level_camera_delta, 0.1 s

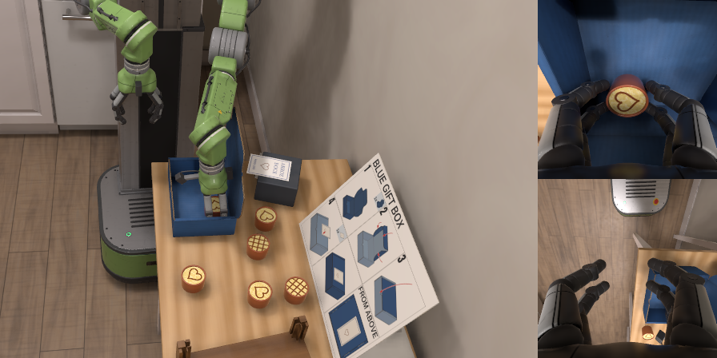R -185 1091 1242, 0 100 0, 97 0 23, 58, tips 18 -37 147, 18 36 147, -18 36 147, -18 -36 147. L 37 1230 1075, 13 99 2, -16 0 99, 50, tips 19 33 146, 18 -33 146, -18 -33 147, -18 33 147. Base. Camera 1264, 10 71 69, 99 -14 0

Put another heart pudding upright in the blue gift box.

R500500500500500500501t500500500i500500500m500500500r500500500 L500492500500500500502t500500500i500500500m500500500r500501500 B500500500
